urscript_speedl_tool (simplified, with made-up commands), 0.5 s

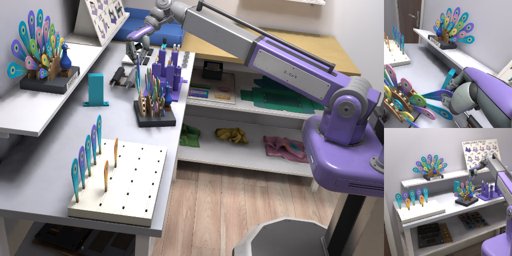R -136 569 1386, 7 94 -32, -92 -6 -39, 0, tips 15 41 122, 24 54 121, 6 52 123, -8 28 65, -17 31 57. Base. Camera 698, 5 51 86, 99 -11 0

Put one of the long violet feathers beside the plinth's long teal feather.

speedl(in_tool([0.009, 0.000, 0.021, -0.01, 0.00, 0.03]), a=5)
rq_move(255)
set_thumb([0.000, 0.000, 0.000])
set_index([0.000, 0.000, 0.000])
set_middle([0.000, 0.000, 0.000])
set_ring([0.000, 0.000, 0.000])
set_little([0.000, 0.000, 0.000])
set_base([0.000, 0.000, 0.000])
